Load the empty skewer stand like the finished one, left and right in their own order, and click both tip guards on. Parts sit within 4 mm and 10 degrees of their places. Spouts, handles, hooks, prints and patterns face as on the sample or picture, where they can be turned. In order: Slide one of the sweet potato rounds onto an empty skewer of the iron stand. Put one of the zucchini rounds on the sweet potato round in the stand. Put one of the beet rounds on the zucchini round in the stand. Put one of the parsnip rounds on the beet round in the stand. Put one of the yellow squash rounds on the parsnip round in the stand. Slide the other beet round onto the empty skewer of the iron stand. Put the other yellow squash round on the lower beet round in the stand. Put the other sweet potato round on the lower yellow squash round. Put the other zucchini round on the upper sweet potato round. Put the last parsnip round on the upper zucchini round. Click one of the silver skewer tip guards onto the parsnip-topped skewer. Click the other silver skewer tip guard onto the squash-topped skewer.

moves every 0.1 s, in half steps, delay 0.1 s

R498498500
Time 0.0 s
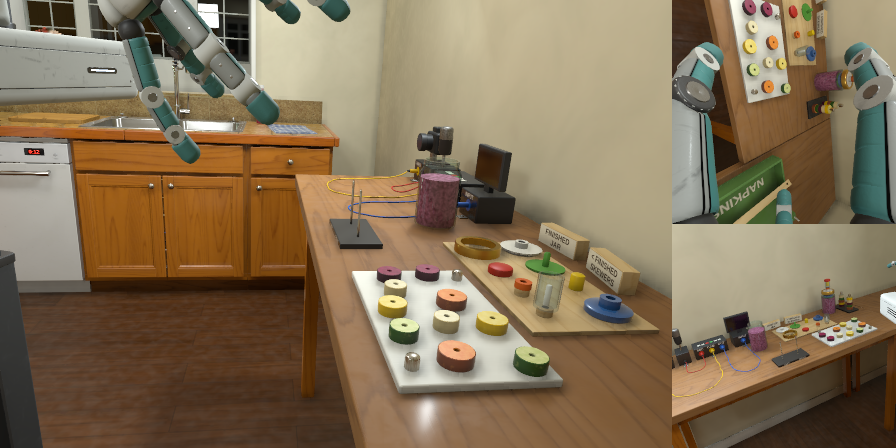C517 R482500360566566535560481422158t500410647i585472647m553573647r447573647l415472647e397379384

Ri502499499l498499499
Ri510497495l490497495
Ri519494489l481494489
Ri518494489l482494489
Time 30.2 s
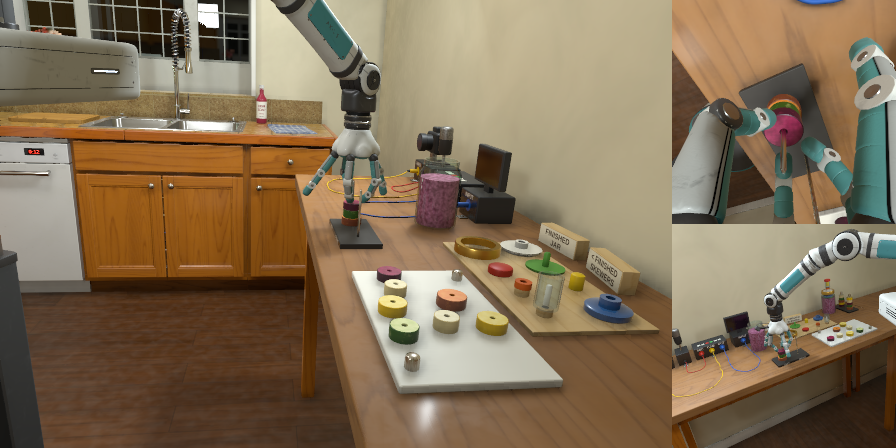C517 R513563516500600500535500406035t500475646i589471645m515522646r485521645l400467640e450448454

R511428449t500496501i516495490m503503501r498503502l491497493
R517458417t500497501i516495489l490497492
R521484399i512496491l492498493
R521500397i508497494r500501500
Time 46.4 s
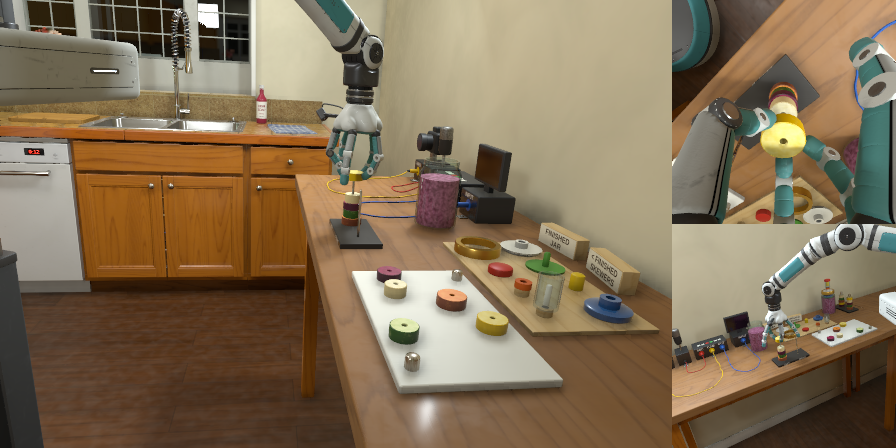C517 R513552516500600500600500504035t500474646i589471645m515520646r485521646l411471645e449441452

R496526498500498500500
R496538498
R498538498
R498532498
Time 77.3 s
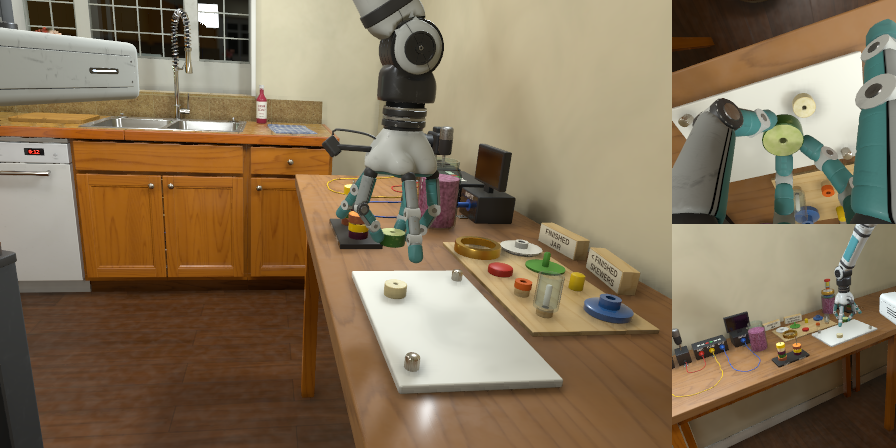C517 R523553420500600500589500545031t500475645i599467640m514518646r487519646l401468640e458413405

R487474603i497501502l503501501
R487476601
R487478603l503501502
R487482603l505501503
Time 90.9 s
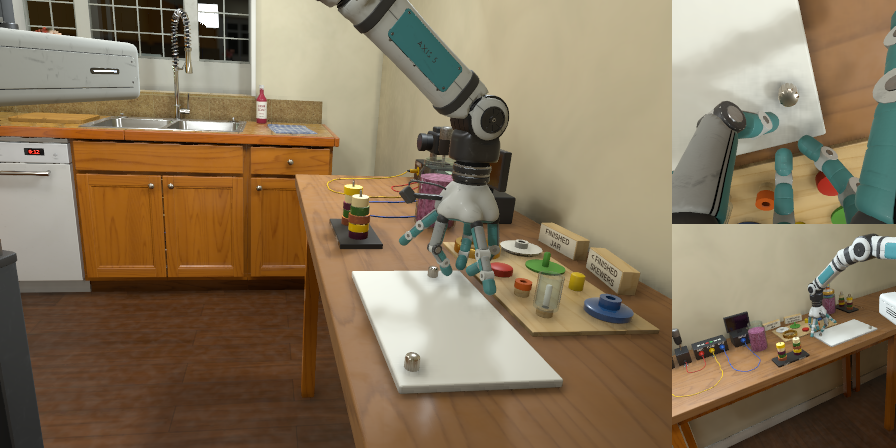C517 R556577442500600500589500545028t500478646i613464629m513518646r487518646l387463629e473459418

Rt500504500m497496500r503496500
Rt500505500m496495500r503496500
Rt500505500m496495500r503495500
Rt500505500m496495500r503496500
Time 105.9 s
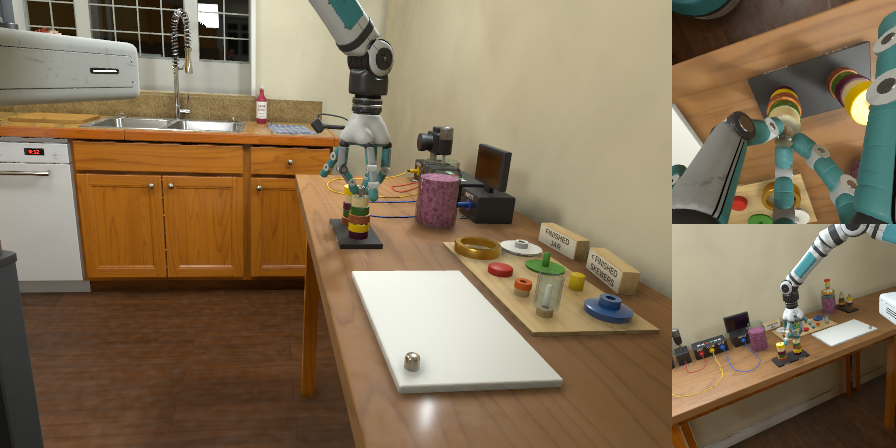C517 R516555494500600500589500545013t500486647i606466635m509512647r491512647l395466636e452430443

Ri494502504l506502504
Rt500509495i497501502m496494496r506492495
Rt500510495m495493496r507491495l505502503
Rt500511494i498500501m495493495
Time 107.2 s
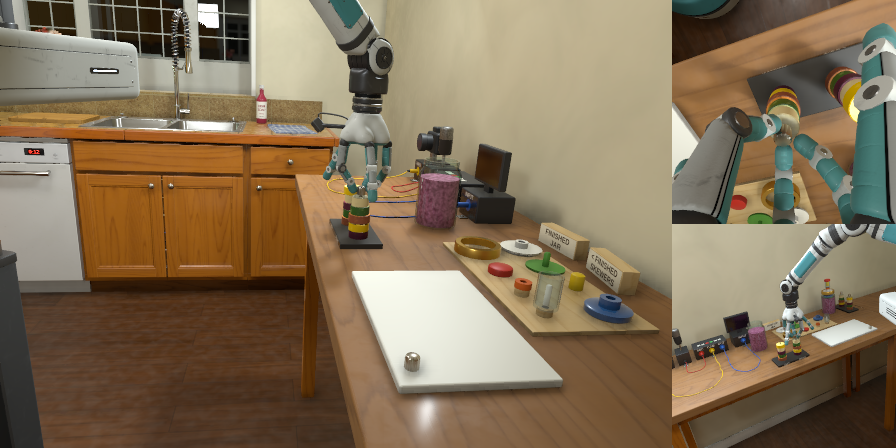C517 R516555494500600500589500545021t500481647i599468641m511515647r489514647l402468641e452430443

Ri506498495l491497493
Rt500497500i507498494m502502500r498503500l490497492
R496494498i509497492l492498493
R497480494i509497493l492497493
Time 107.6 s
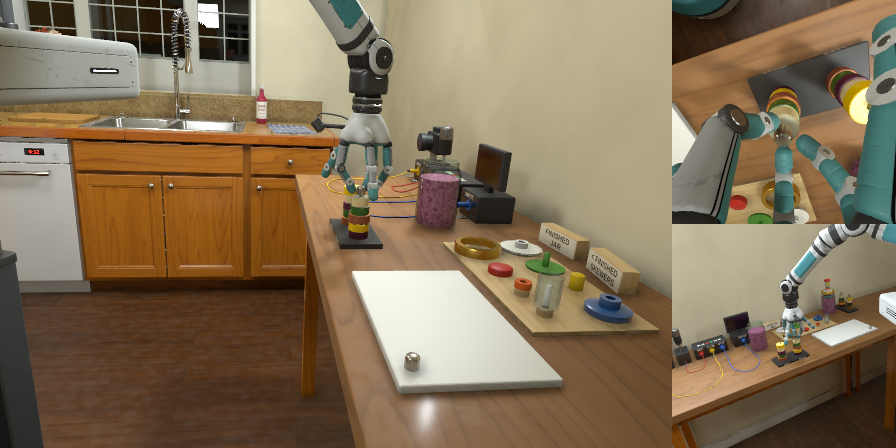C517 R516555494500600500589500545026t500478647i605466636m512517647r487517647l395466636e452430443

R499460488
R501456462500498500500l494498494
R503466426500496500500l497499497
R505484402500496500500
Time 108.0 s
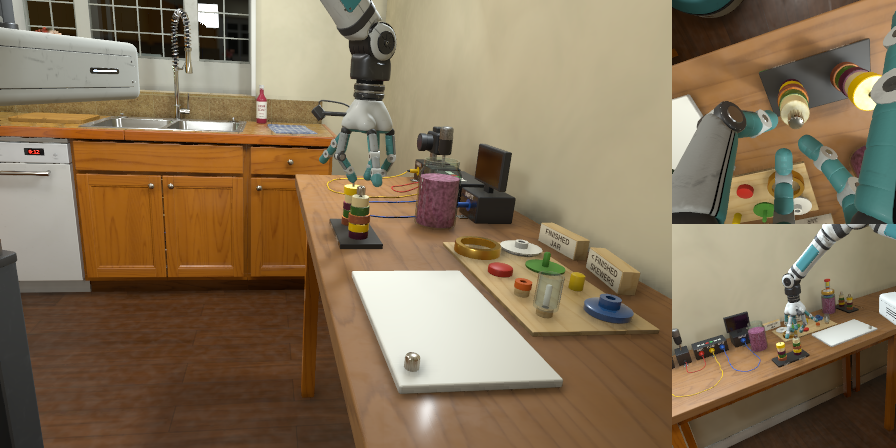C517 R516547488500600500589500546030t500477646i613464630m513518647r486518647l389464631e450425440

R507498396l497499497
R507508394500498500500
R505510394500496500500
R505510394i500500499
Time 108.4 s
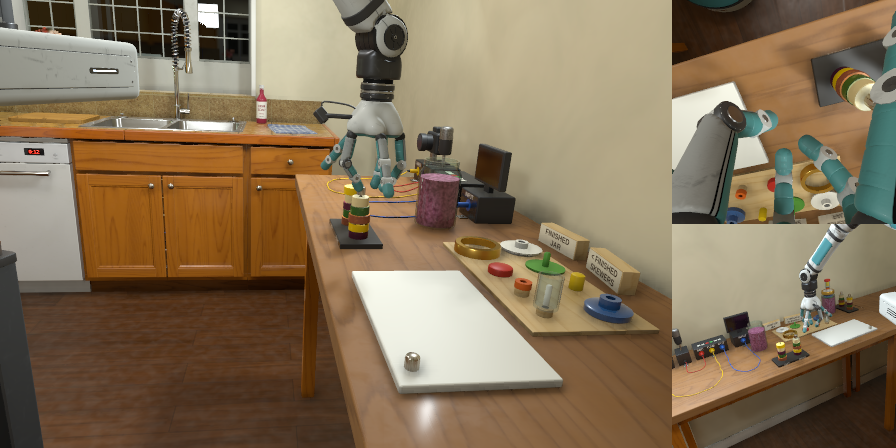C517 R518548465500600501588500548030t500477646i612464630m513518647r486518647l388464630e452417429

R505508396498498500500
R505510396498496500500
R507510394
R507510394500498500500i500500501
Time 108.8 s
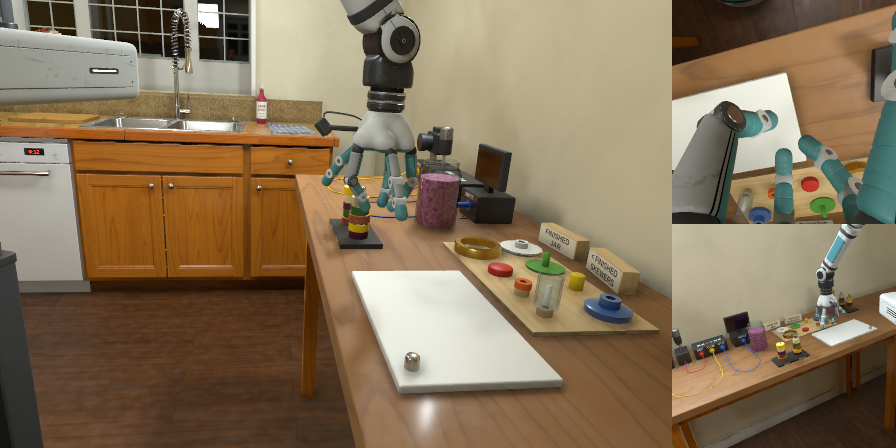C517 R520550442500600500587500550030t500477646i612464629m513518647r486518647l388464630e454413418

R505512396500496500500
R505514396i500500501
R507516396498498500500
R505520396498496500500
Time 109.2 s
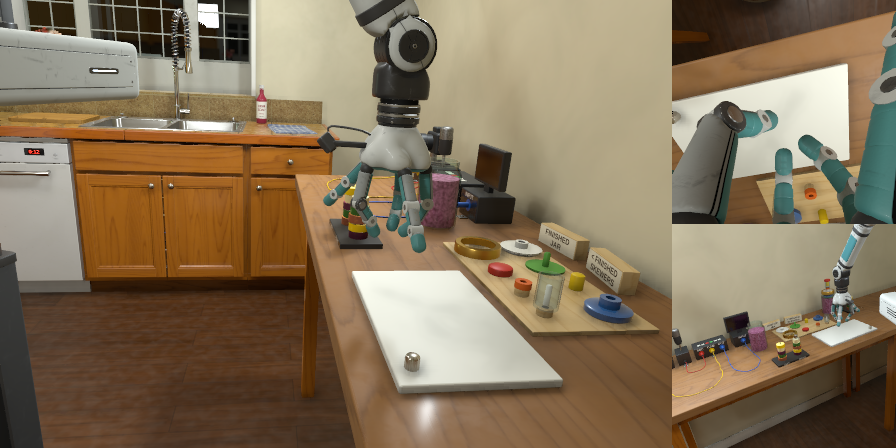C517 R522554419500600501586500552030t500477646i613464630m513518647r486518647l388464630e457413407

R505522398i501500499
R505526398500498498500
R507528398500496498500i502499498
R507528402498496500500
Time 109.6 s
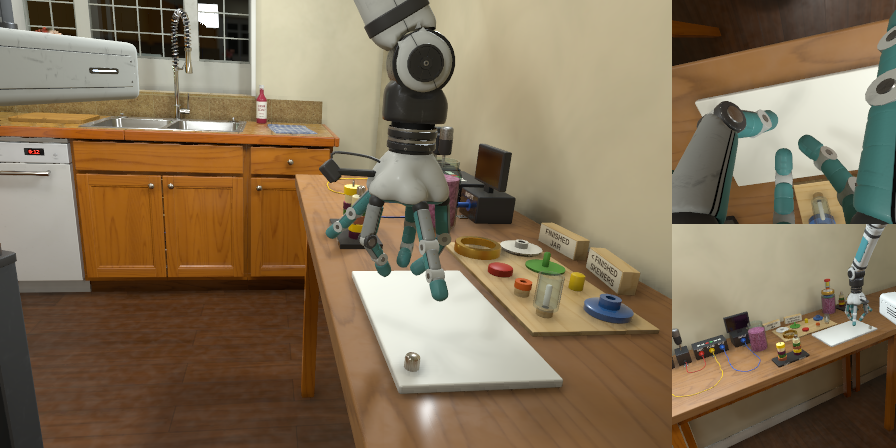C517 R524560396500600501584500554030t500477646i611464631m513518647r486518647l388464630e461415396

R506528406498498500500
R503522420498498500500i500500499
R501516442500496500500
R501508466
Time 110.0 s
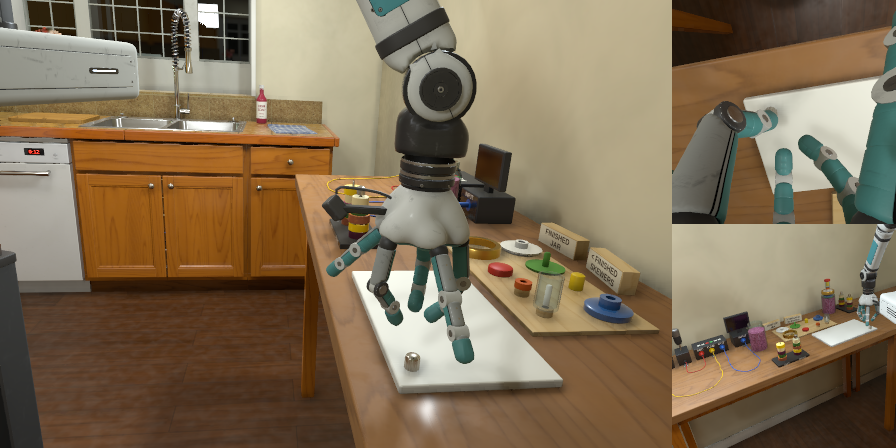C517 R525565377500600500583500556030t500477646i612464630m513518647r486518647l388464630e464421385

R499502486
R498498496i500500501
hold
Ri500500501
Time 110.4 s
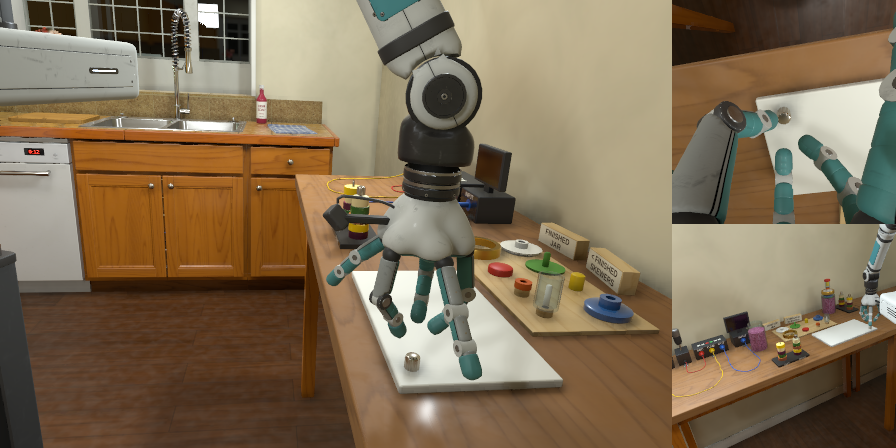C517 R526566374499600501582500557030t500477646i613463629m513518647r486518647l388464630e465422382

R498506498
R500522498
R500536498i501500499
R498542500
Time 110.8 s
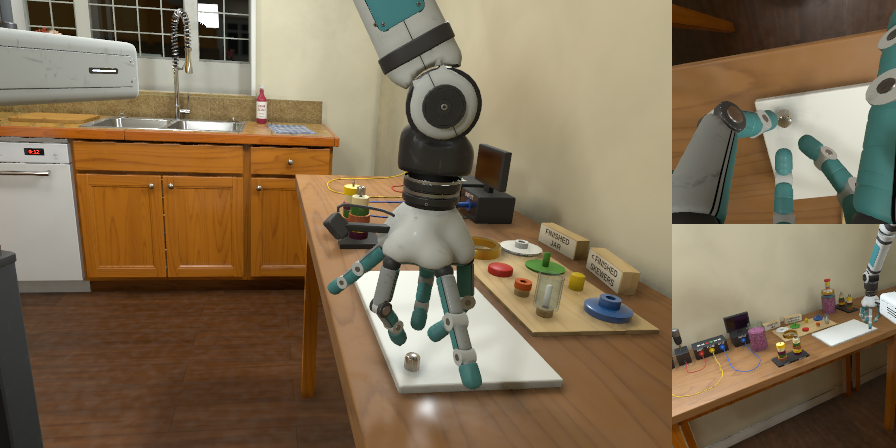C517 R526570374499600500582500557030t500477646i611464631m513518647r486518647l388464630e466424382

R498538500t500503500m498497500r502497500l499500499
R496528498t500505500m497496500r503496500
R496516498t500505500m497496500r503496500
R498506498t500505500m497495500r504496500
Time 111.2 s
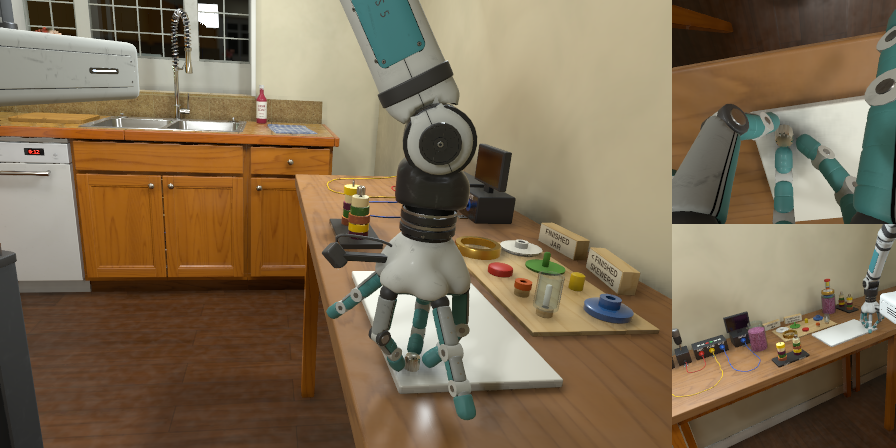C517 R526578374499600500582500557023t500480647i611464631m512516647r488516647l389464631e469431382

R498500500t500505500m497495500r504496500
Rt500505500m496495500r504495500
Rt500501500m496495499r504495499
Rt500506496i501500499m496495496r504495496l499499499
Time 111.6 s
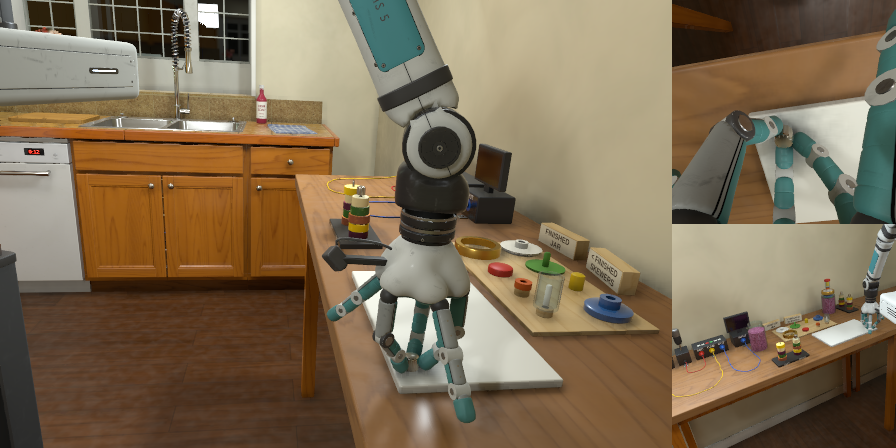C517 R526578374500600500582500557014t500484647i611464631m509512648r491513648l389464631e469431382

Rt500513492i498500502m493491493r507491493l502500501
R498488498t500519488i495501504m491488490r509488490l505501504
R498466498t500517489i493502505l506502505
R497442506i494502505l506502505
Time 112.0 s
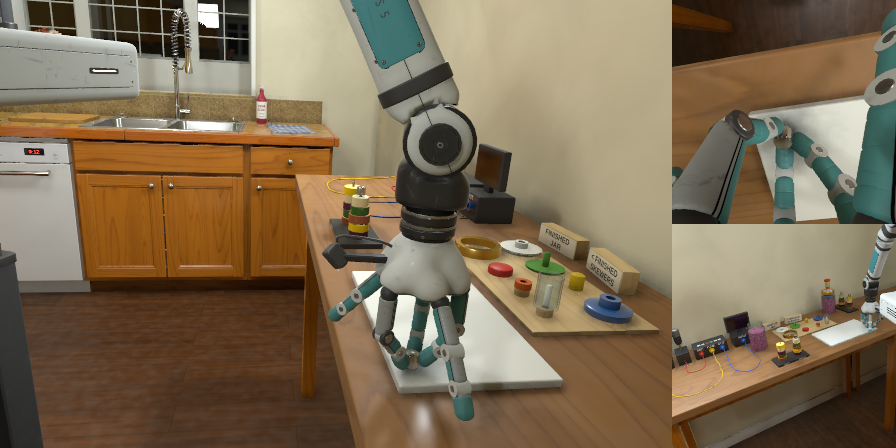C517 R526577374499600500582500557011t500485646i607465634m508510646r493512646l392465634e469431382

R496424522500496500500t500511494i494502505m494493495r505491494l506502505
R494424546500492500500i494502504l506502504
R490438571500492500500i496501503l505502504
R488456589500492500500i498501501
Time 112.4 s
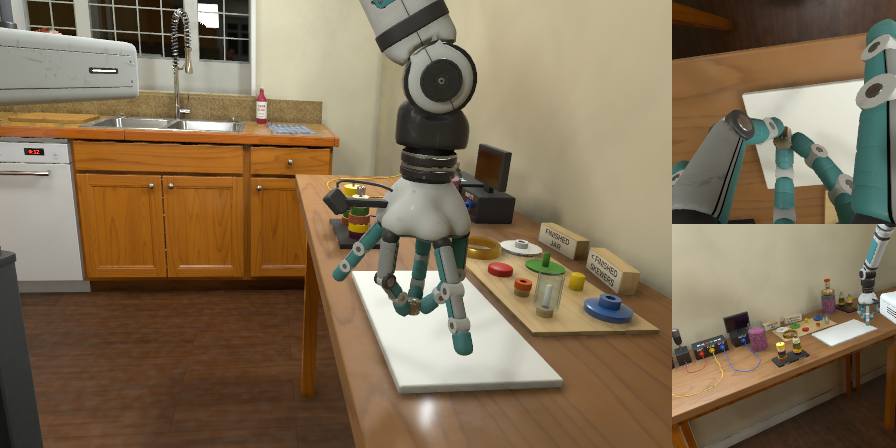C517 R525562382500600500580500560012t500485646i599467640m508511646r492512646l400467639e463420385

R489470595500490500500i498501501l503501502
R489476597500490500500i499501501l500500499
R487478597502490500500i497501502l499500499
R487480597502492500500m495492495l501501501
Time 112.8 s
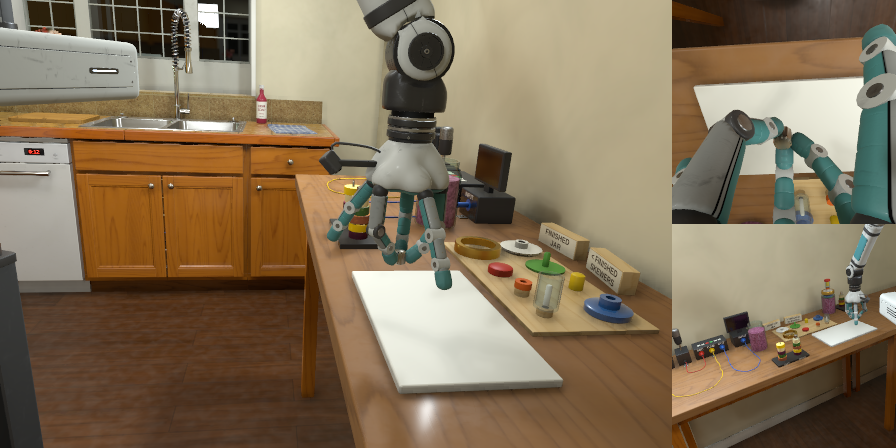C517 R523555403500600500576500566012t500485646i598468641m508511646r492512646l402468641e459414397

R489480599500492500500i500500499l505502503
R489478599500490500500i500500499r505490495l504501502
R487478597502490500500i499500501l501500500
R487478597502492500500i495502503l502500501
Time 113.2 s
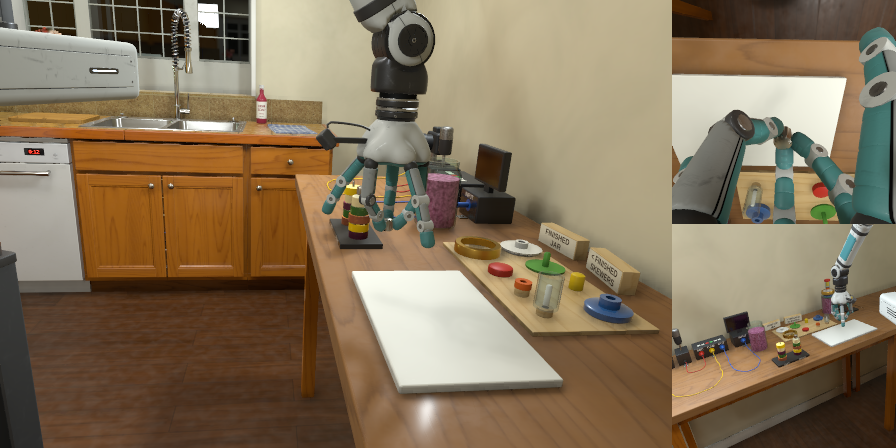C517 R521551426500600499571500571012t500485646i596469642m508510646r492512647l406469643e456412408

R489478597502490500500i496501502r505490494l503501501
R489480599502490500500i501500499
R487484599500492500500i500500499l503501501
R489486599500492500500i498500501l503501501
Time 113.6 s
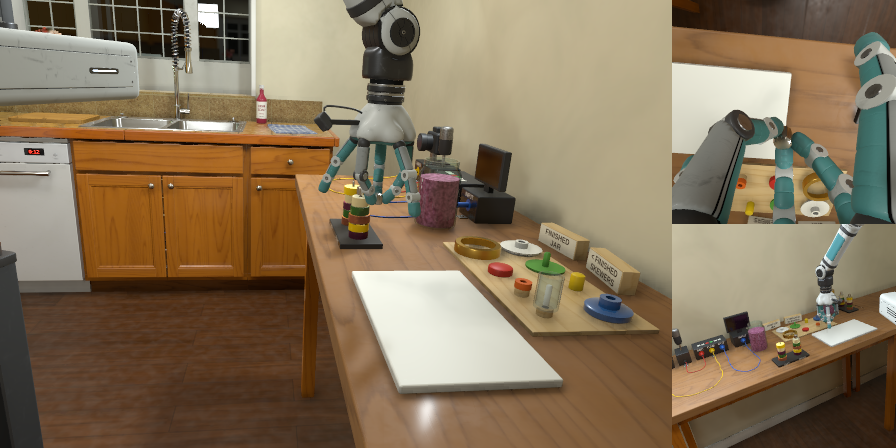C517 R519547448500600500566500575012t500485646i594470643m508510646r492512647l409470644e453412418

R487488599502490500500
R487492599502490500500i496501502m494493495
R489494599502490500500i498501501
R487498599500490500500
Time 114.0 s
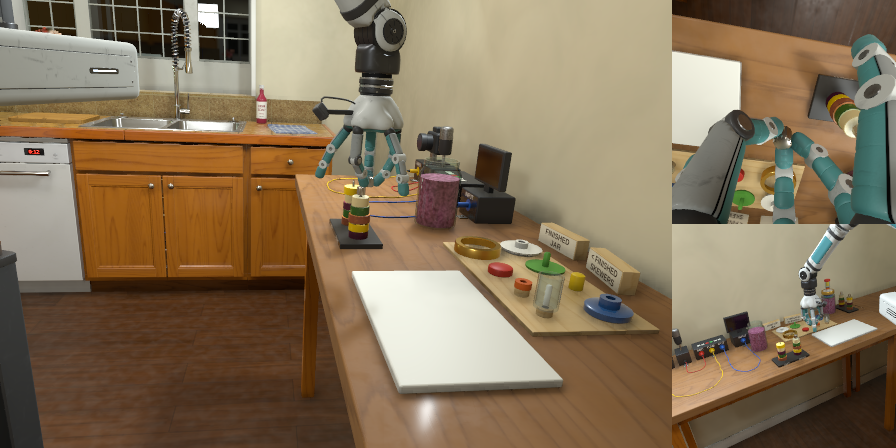C517 R517545471500600500560501580012t500485646i590470645m508510646r492512647l411471645e451415429

R487500599500492500500
R487500601502492500500
R489500601502490498500
R489500597502490498500
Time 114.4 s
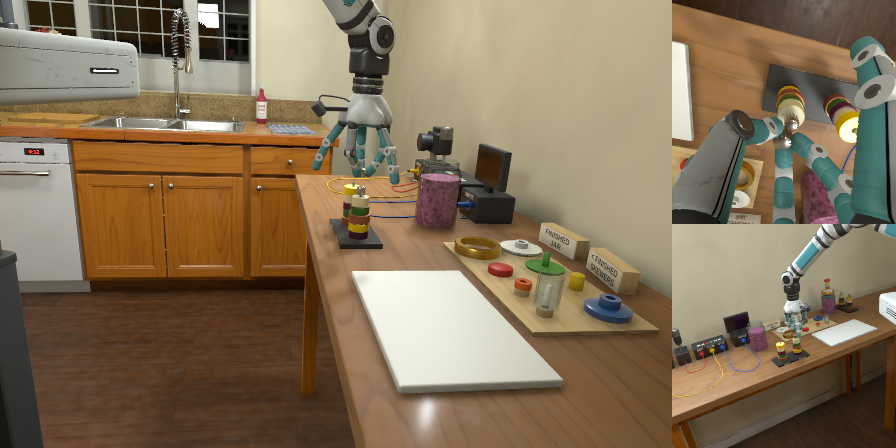C517 R515546494499600500554501584012t500485646i590471645m508511646r492512647l411471645e449423440

R488500591502492500500
R489500577502492500500
R491498555500490500500
R495498532500492500500i499500500m496493495
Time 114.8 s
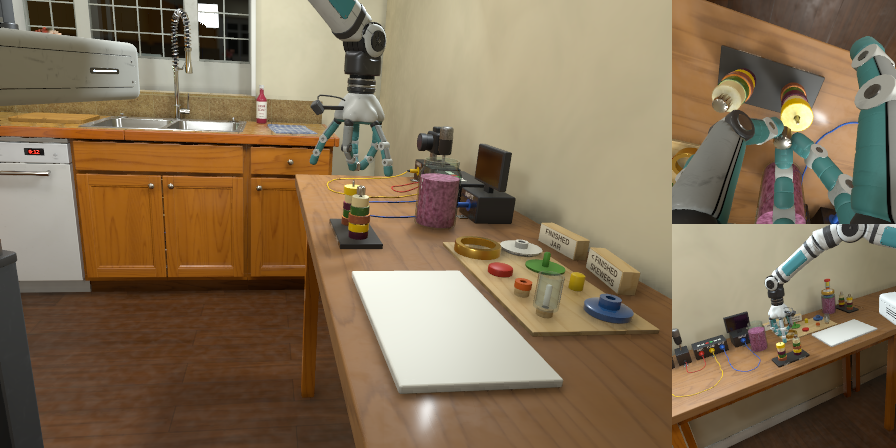C517 R513546513499600500548501588012t500485646i590471645m508511646r492512647l411471645e448434449

hold
hold
R496496498502500498500
R496496498
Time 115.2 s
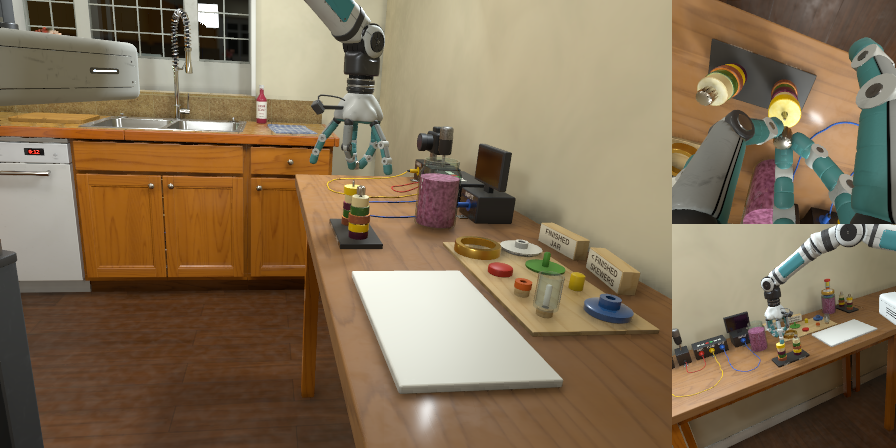C517 R513546516499600500546500589012t500485646i589471645m508510646r492511647l411471645e448438451

hold
hold
R498514498
R498530498
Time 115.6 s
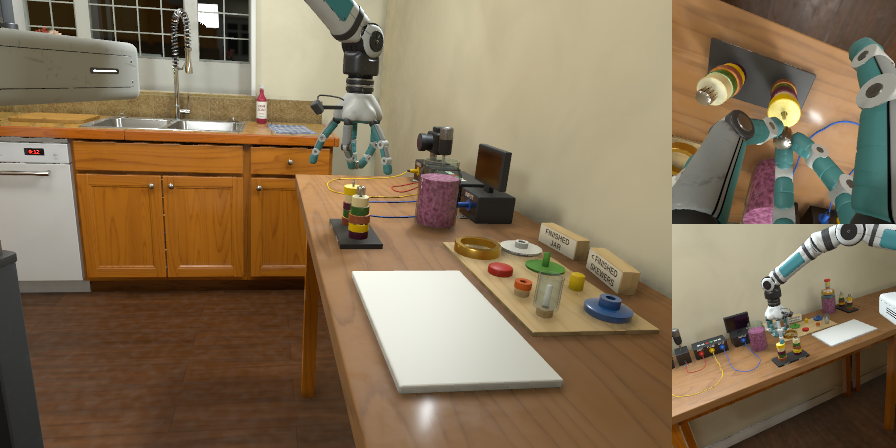C517 R513546516500600500546500589012t500485646i589471645m508510646r492511647l411471645e448437451

R498530500t500512493m496493496r505489493
R498520500
R496514498
R496510498
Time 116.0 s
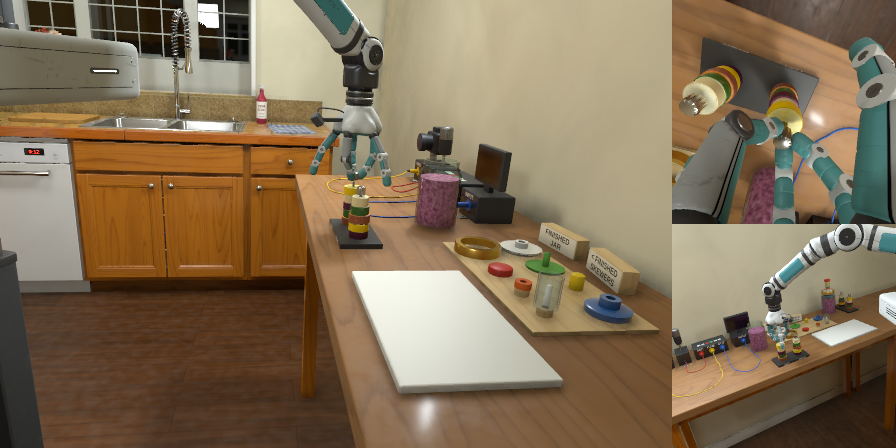C517 R513553516500600500546500589012t500485646i589471645m508510646r492511646l411471645e449441452

R496508498
R498508498
R498504498
hold
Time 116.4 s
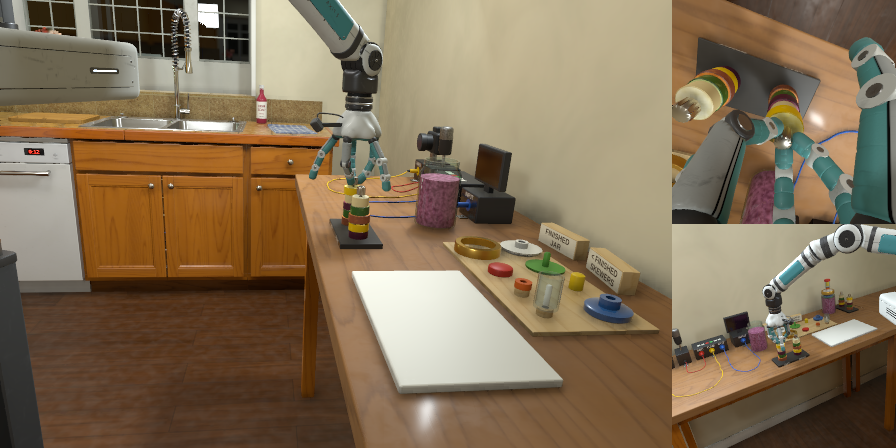C517 R513555516500600500546500589012t500485646i589471645m509510646r492511646l411471645e449443453

Rt500514492m494493496r505488493
hold
Rt500510494m495495497r504491495
Rt500503498m499498498r501497498
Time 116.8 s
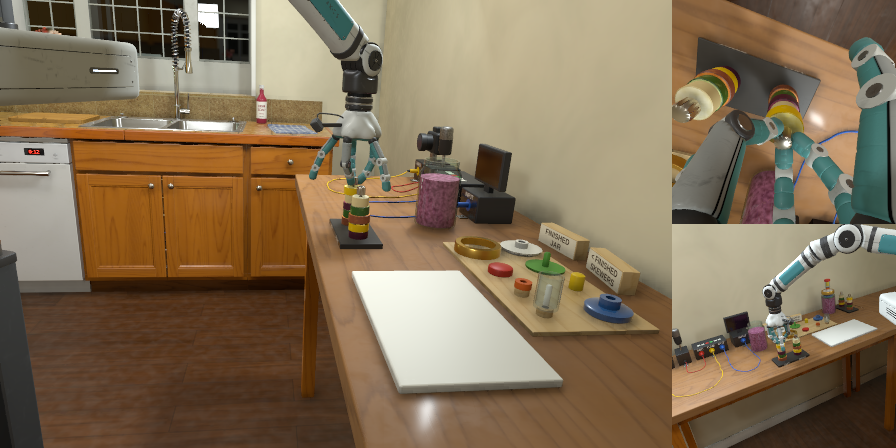C517 R513555516500600500546500589012t500485646i589471645m509510646r492511646l411471645e449443453

Rt500499500m501500500r500501500
Rm501500500
Rt500499500m500501500r499500500
Rm500501500r499500500
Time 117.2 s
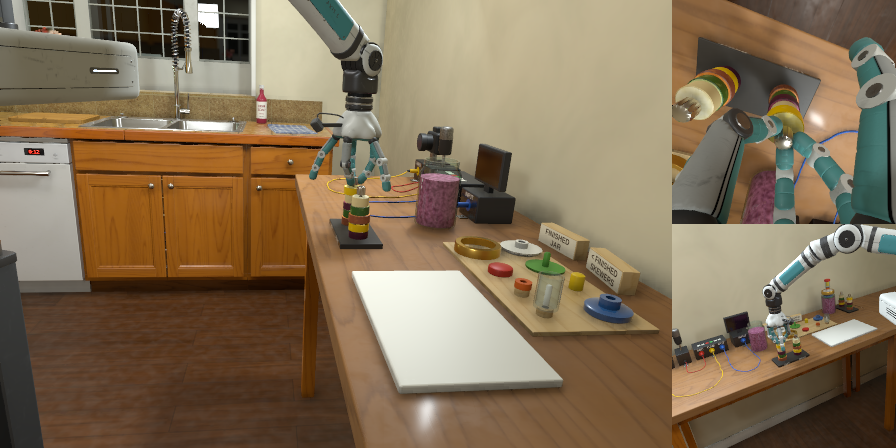C517 R513555516500600500546500589015t500484646i589471645m510511647r492513647l411471645e449443453

Rt500497500i502500499m502503500r497502500l498500499
Rt500493500i509497495m504507500r495507500l491497495
Rt500490500i513496492m506509500r494509500l487496493
Rt500489500i513496492m506510500r493510500l483494489
Rt500492500i512496492m505508500l486495490
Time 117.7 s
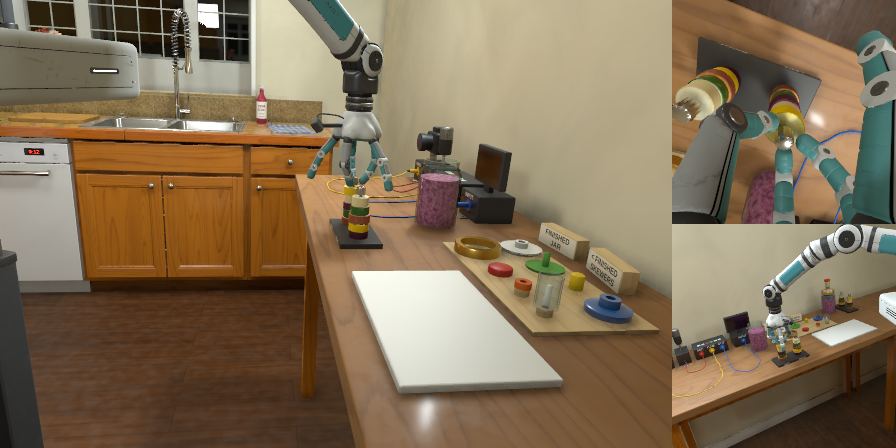C517 R513555516500600500546500589028t500477646i596469641m513517646r487518646l404469641e449443453

Ri509497494r496505500
Ri508497494l494498495
Ri505498495
R496500498t500498500i503499497m501502500r499502500
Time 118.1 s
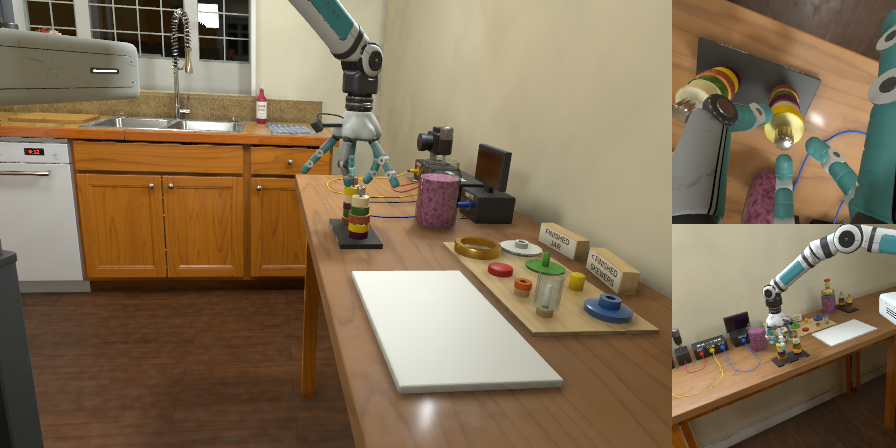C517 R513555516500600500546500589046t500469646i610464632m518525646r482525646l390464631e449443453

R496512498t500495500m503504500r497504500l499500499
R496528498i504499496l499500499
R498546498i504499496
R498558498
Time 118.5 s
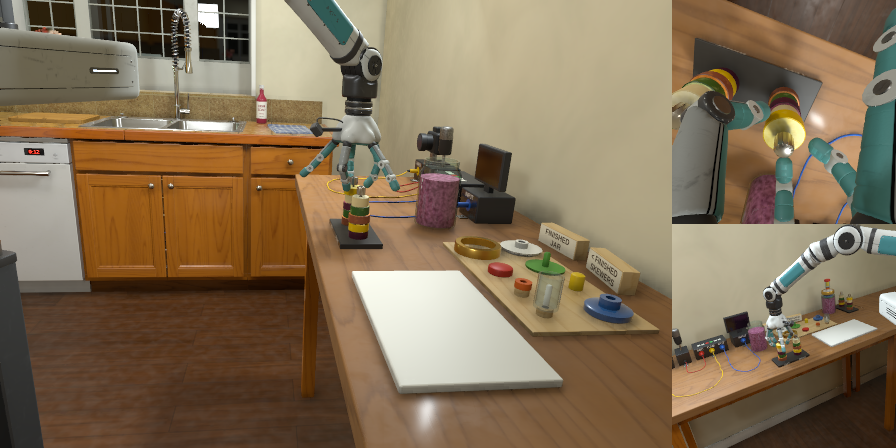C517 R513559516500600500546500589053t500465646i610464632m520528646r479528646l388464630e449445453

R498560498
R496558498
R496550498
R498538500
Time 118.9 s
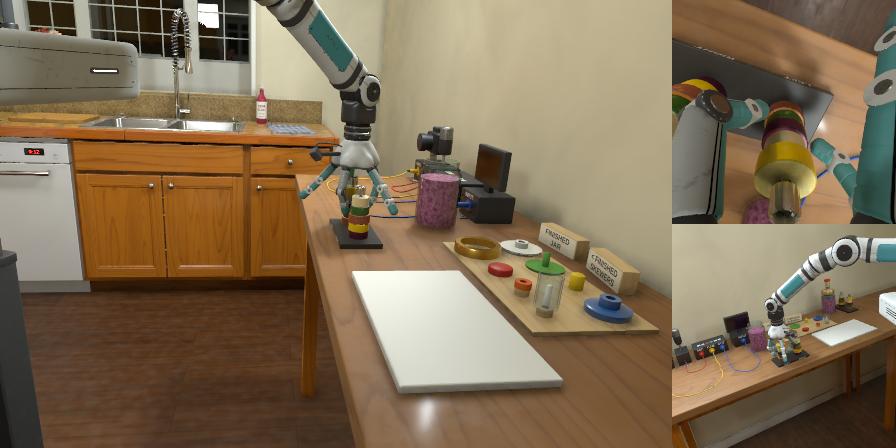C517 R513572516500600500546500589056t500464646i610464631m521529646r479529646l387463629e451456454

R498526500
R496520498
R494528495
R494536495
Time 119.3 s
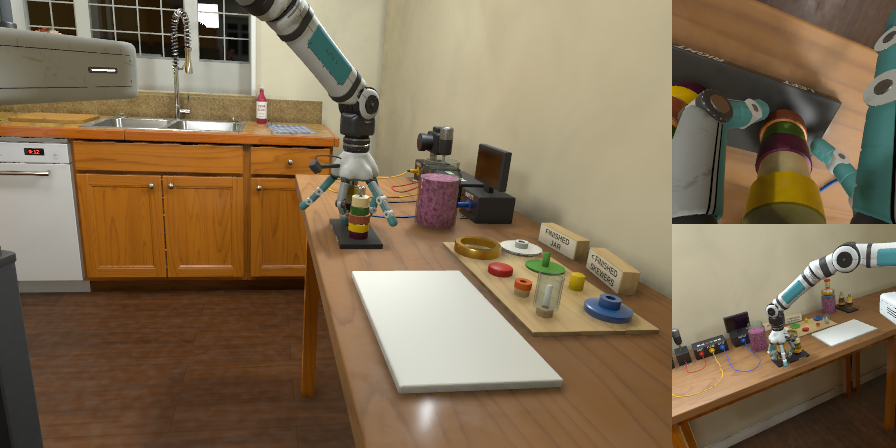C517 R513577516501600501546499589056t500464646i610464631m521529647r479530646l387463629e451461455

hold
R495530493
R495514493
R495490493
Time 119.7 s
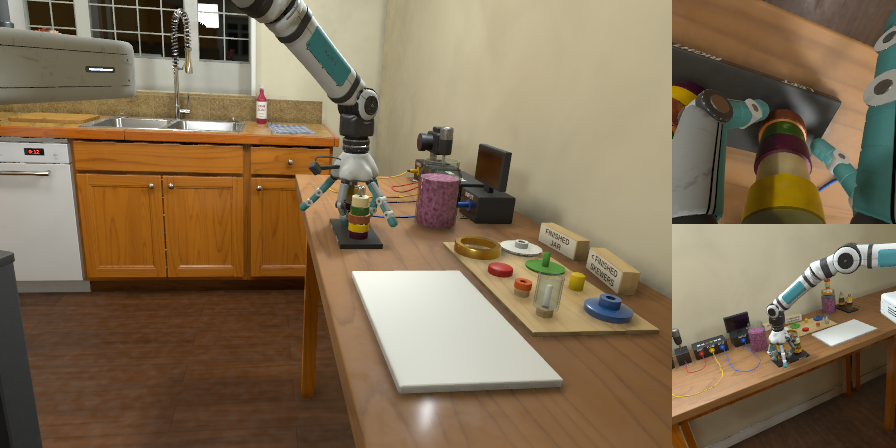C517 R513577517501600502546498589056t500464646i610464631m521529647r479530646l387463629e451461455

R495460493
R496428496
R496412496
R494416495t500501500i502499498m499499500r501499500
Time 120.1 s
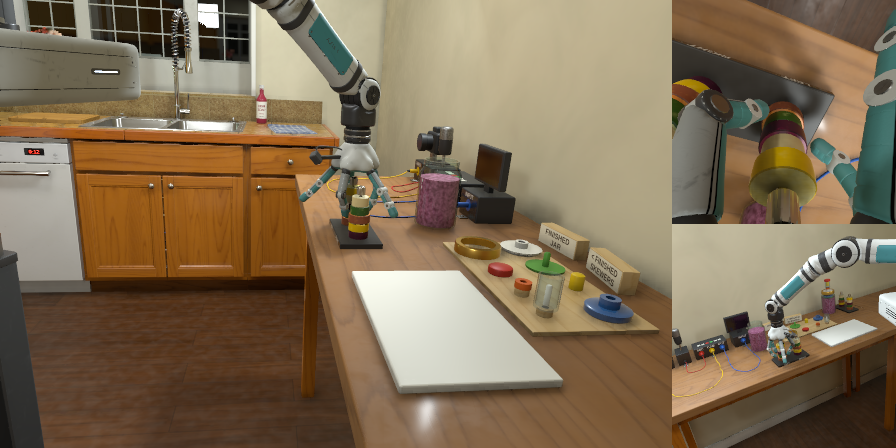C517 R513570517500600501546499589056t500464646i610464631m521529646r479530646l387463629e451453454

R496434498t500505500m497496500r503496500
R498456498t500508500r505493500
R498478498t500504500m497496500r503496500
Rt500504500m497496500r503496500
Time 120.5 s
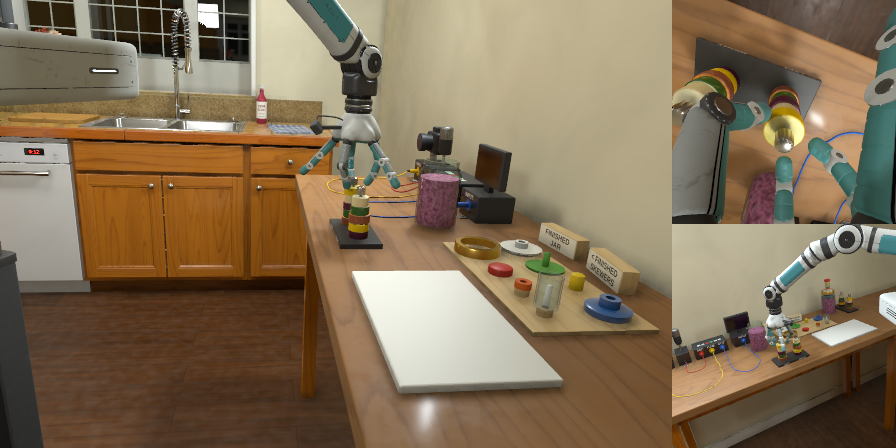C517 R513556516500600500546500589048t500469646i611464631m519526647r481526646l387463629e449443453

Rt500504500m497496500r502497500
Rt500503499m499498499r501498499l500500501
Rt500501500m499499500r500499500
Rt500503500m498497500r502497500
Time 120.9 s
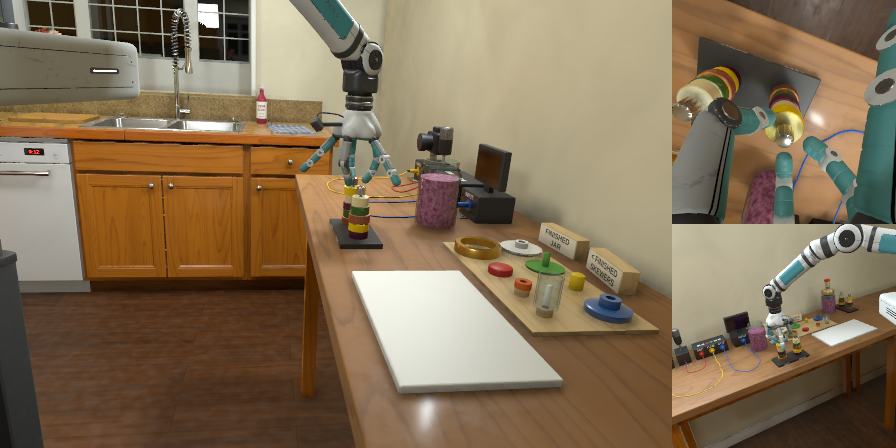C517 R513555516500600500546500589038t500473646i611464631m516522646r484522646l387463629e449443453

Rt500503501
Rt500504500m497496500r503497500l499500499
Rt500504500m497496500r503496500
Rt500505500m497496500
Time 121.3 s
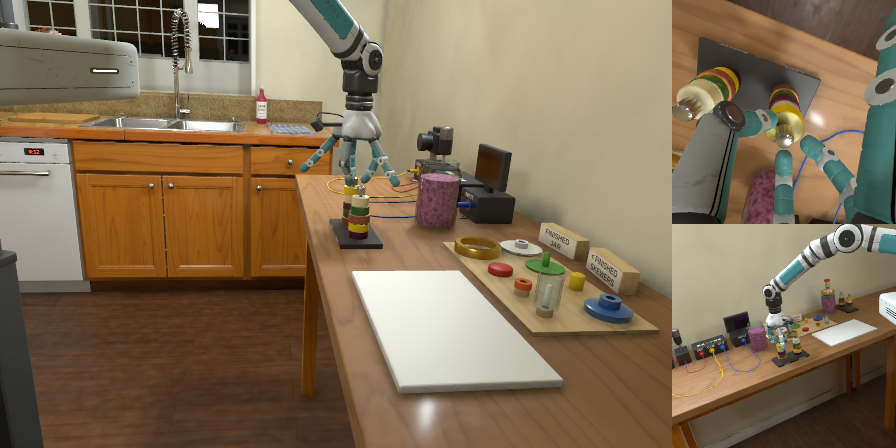C517 R513555516500600500546500589032t500477647i611464631m514519647r486520646l389464631e449443453

Rt500504500m497496500r503496500l498499498
Rt500505500m497496500r503496500
Rt500505500m497496500r503496500
Rt500505500m497496500r503496500
